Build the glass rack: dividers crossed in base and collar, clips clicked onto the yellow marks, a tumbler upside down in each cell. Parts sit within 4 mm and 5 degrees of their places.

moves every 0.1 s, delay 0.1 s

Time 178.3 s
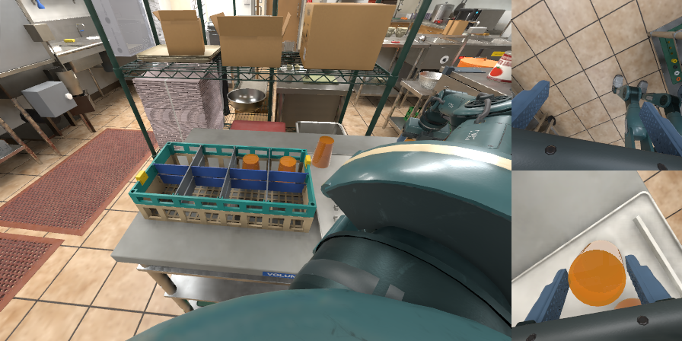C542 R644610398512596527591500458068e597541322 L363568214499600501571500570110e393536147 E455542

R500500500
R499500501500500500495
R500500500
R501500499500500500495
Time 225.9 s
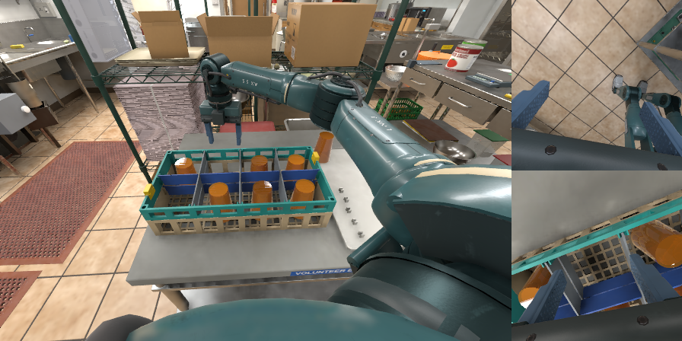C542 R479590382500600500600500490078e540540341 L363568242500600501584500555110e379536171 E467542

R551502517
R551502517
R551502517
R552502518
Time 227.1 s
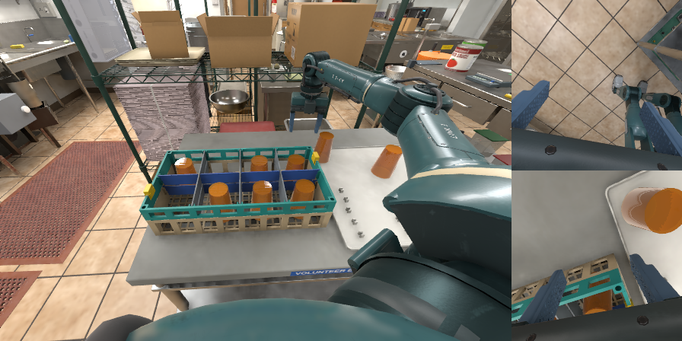C542 R546593404500600499600500490078e575542336 L363568242500600501584500555110e379536171 E467542

R545502515501500500500
R539502513
R528501509
R518500506
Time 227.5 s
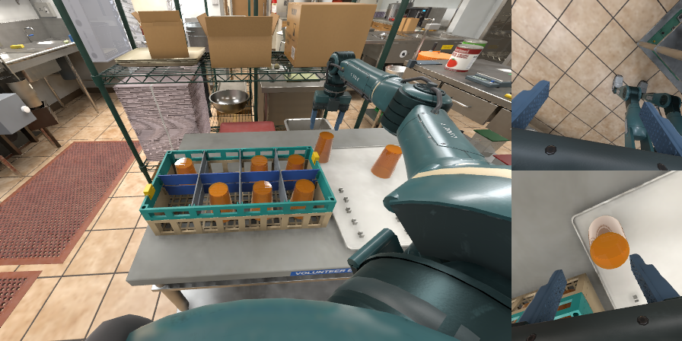C542 R565594411500600500600500490078e575541336 L363568242500600501584500555110e379536170 E467542

R510500504
hold
hold
hold
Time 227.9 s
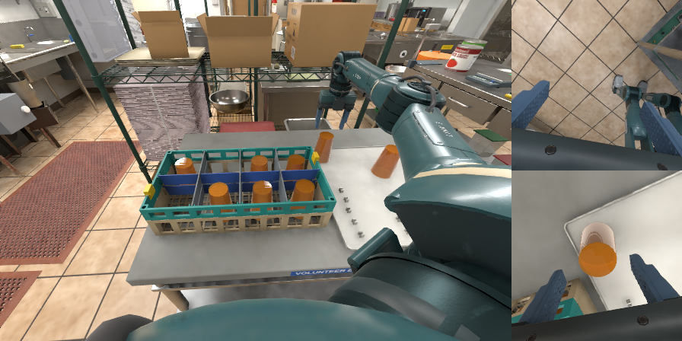C542 R569594412500600500600500491078e572541337 L363568242500600501584500555110e379536170 E467542

R500507499
R500514499500501500500
R500519499
R500521500
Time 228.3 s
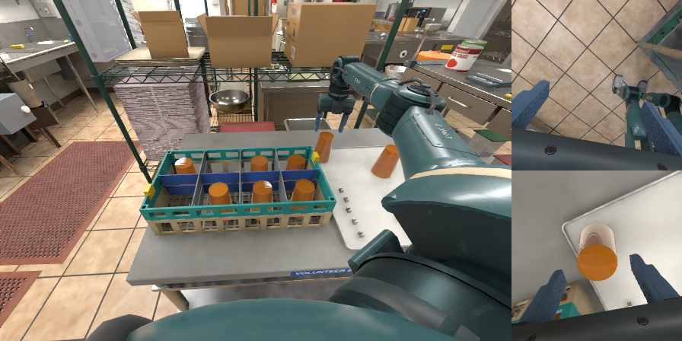C542 R569598412500600500599500490078e573542337 L363568242500600501584500555110e379536171 E467542

R500521500
R500521500
R500518500
R500514500
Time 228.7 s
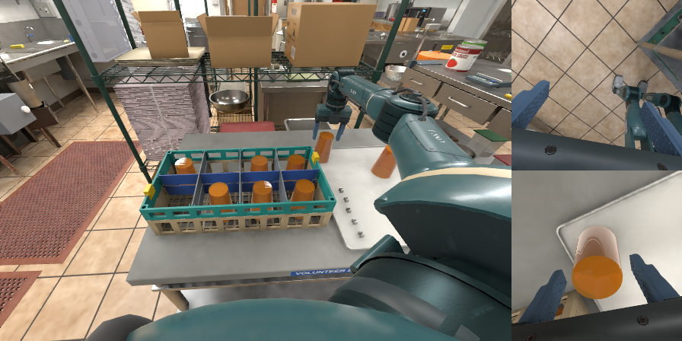C542 R569607412500600500599500490078e572546337 L363568242500600501584500555110e379536170 E467542

R500508500
R500503500
hold
R500500500500500500495
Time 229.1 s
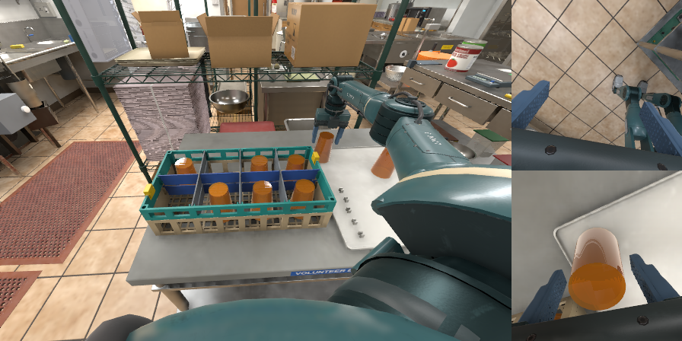C542 R569610412500600500599500490078e572548337 L363568242500600501584500555110e379536170 E467542

hold
R499499500500500500495
hold
R500500500500500500495
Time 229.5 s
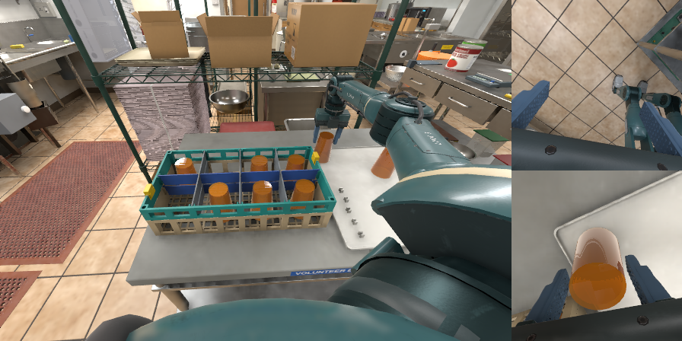C542 R568610412500600500599500490068e572548337 L363568242500600501584500555110e379536170 E467542

hold
R500500500500500500495
hold
R500500500500500500495
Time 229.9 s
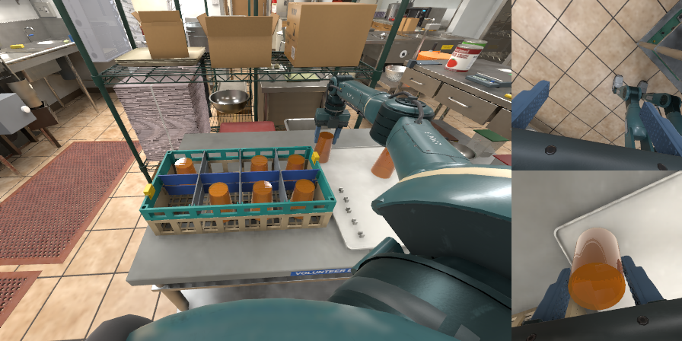C542 R569610412500600500599500490059e572548337 L363568242500600501584500555110e379536170 E467542

hold
R500500500500500500495
R500500500500500500504
hold
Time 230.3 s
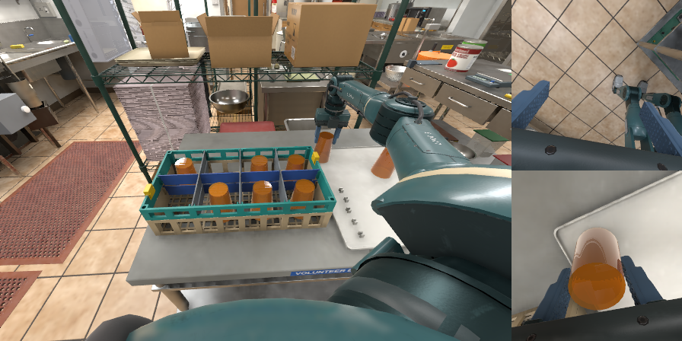C542 R569610412500600500599500490058e572548337 L363568242500600501584500555110e379536170 E467542

hold
R500493500
R500484500
R499473499
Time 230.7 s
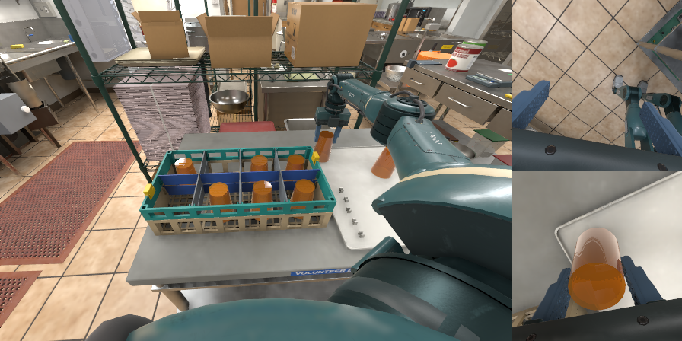C542 R569608412500600500599500490058e572548337 L363568242500600501584500555110e379536170 E467542

R497463498
R491456496
R484453493
R475457489
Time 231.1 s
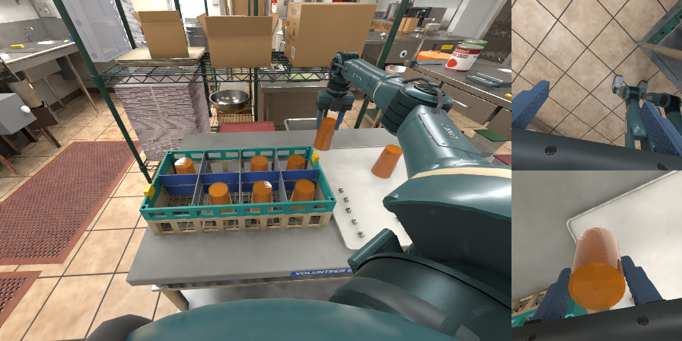C542 R566591410500600501599500490058e575541336 L363568242500600501584500555110e379536170 E467542

R467464486499500500500e503485498
R460472484
R455479482
R452485480
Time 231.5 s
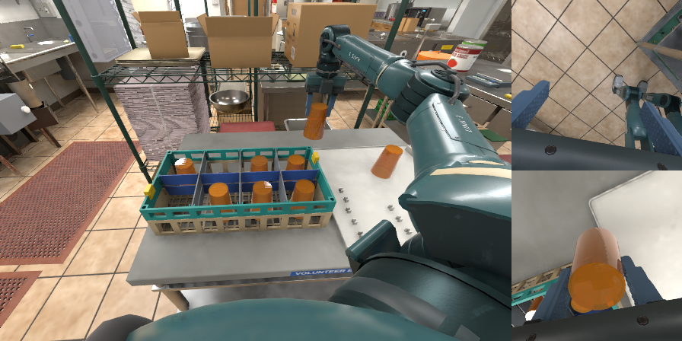C542 R551577404500600500599500490058e577535335 L363568242500600501584500555110e379536171 E467542

R451489480
R451490480
R451490480
R452490480
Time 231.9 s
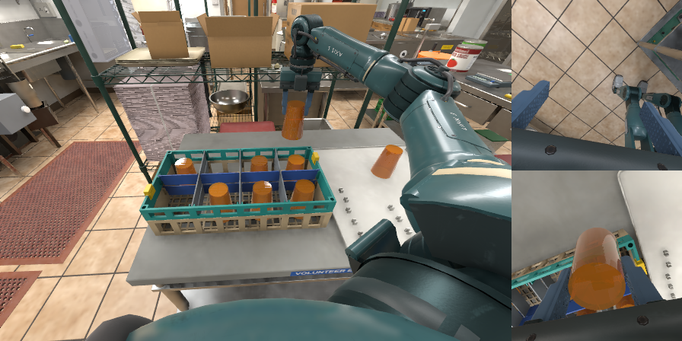C542 R529572395500600500599500489058e573534336 L363568242500600501584500555110e379536170 E467542

R452490480
R451489480
R452489480
R451490479
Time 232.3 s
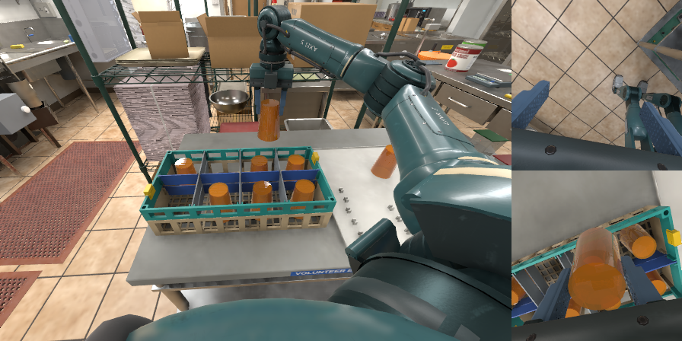C542 R508567386500600500599500489058e564533339 L363568242500600501584500555110e379536170 E467542

R451491479
R452494480
R453499481e466494502
R458508483e470498501
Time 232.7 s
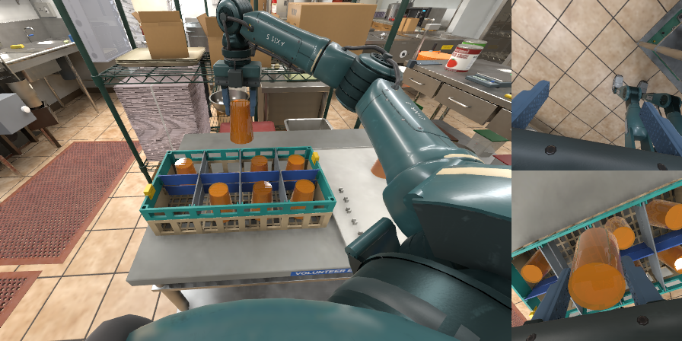C542 R487564377501600500599499490058e551531341 L363568242500600501584500555110e379536170 E467542

R466517486500500500500e478505500
R477527490e486511501
R486531495
R494527498
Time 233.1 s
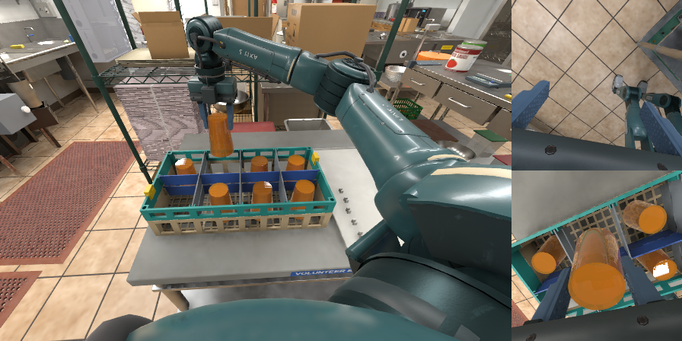C542 R474573372501600500599499490058e541533341 L363568242500600501584500555110e379536170 E467542

R498519499
R500510499
hold
hold
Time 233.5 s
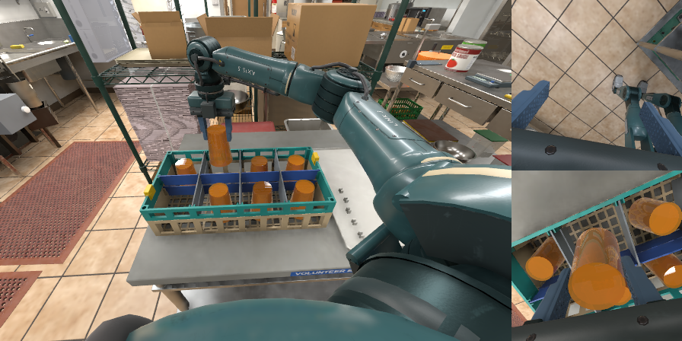C542 R473580371501600500599499490058e540537341 L363568242500600501584500555110e379536170 E467542

hold
R500507500
R501516500
R501529500
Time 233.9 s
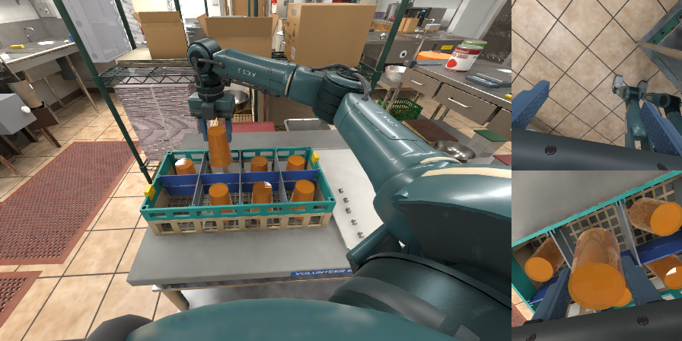C542 R473583371501600500599499490058e540537341 L363568242500600501584500555110e379536170 E467542

R501538500
R501543499
R500543499
R500535500
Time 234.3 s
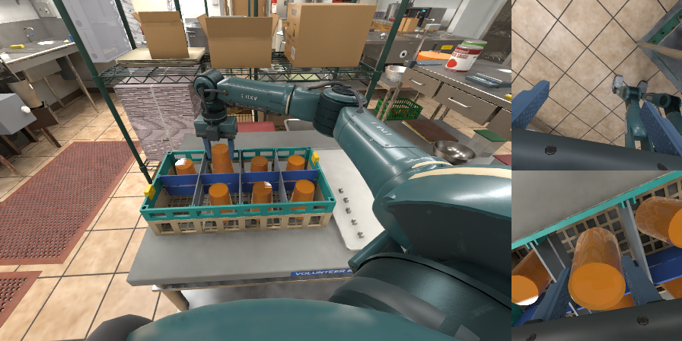C542 R473599371501600499599499490058e542544341 L363568242500600501584500555110e379536170 E467542

R500526500
R500517500
R500511500
R500505500
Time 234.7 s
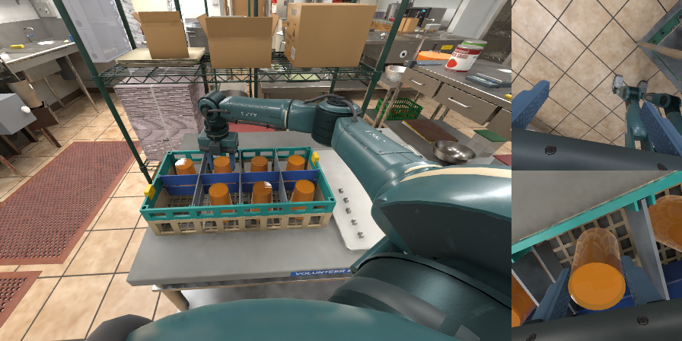C542 R473610371501600500599499490058e542550341 L363568242500600501584500555110e379536170 E467542

R500502500500499500513
hold
hold
hold
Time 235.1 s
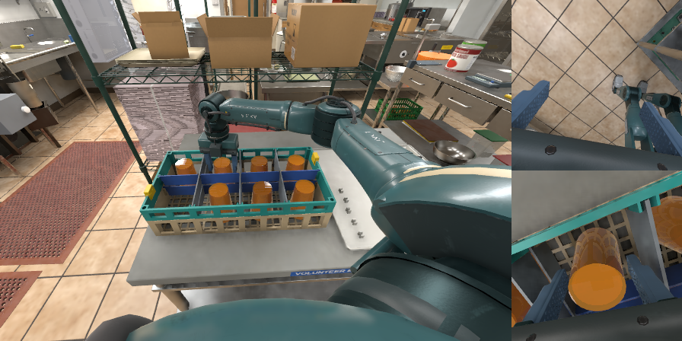C542 R473611371501600500600499491071e541550341 L363568242500600501584500555110e379536170 E467542

hold
hold
R500492500
R500484500
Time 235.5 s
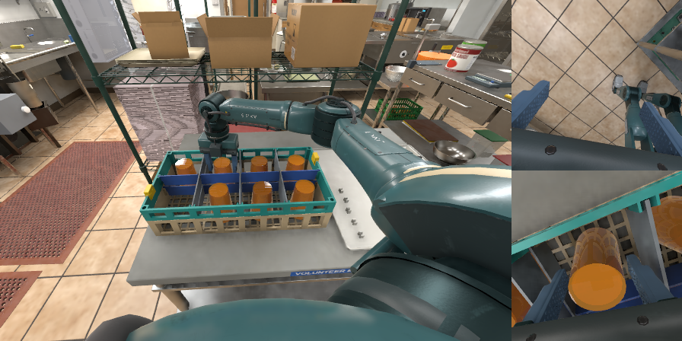C542 R473611371501600500600499491071e541550341 L363568242500600501584500555110e379536170 E467542

R501473500
R503465500500500500507
R509462501
R516463502
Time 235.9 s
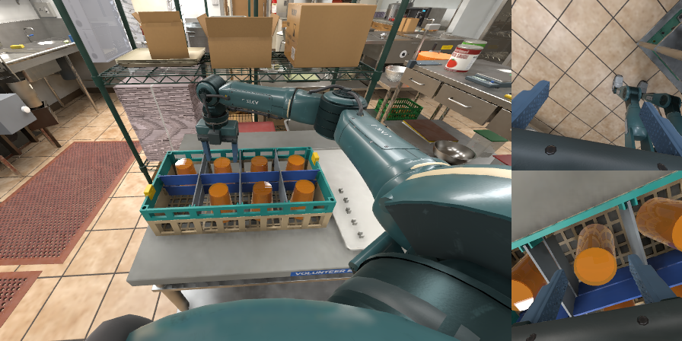C542 R474598371500600500600500491078e543546341 L363568242500600501584500555110e379536170 E467542

R527471504
R537480504
R546490505
R551497506
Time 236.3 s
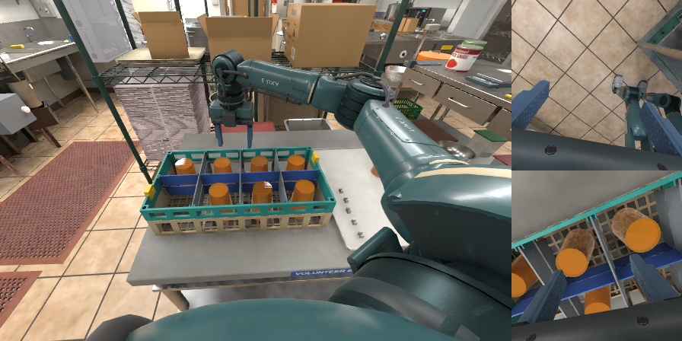C542 R488586372500600500600500491078e553541341 L363568242500600501584500554110e379536170 E467542

R553501507
R552502507500500500500
R553502506
R553501506
